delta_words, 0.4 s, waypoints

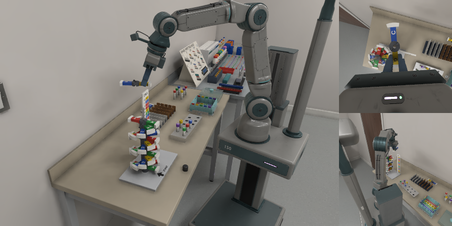R -89 327 891, -34 94 2, 4 0 100, 14. Base. Camera 1491, 1 46 89, 100 -2 0

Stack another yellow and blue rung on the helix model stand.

R right 31 down 25 near 77 ccw 16 close 14 B500500500
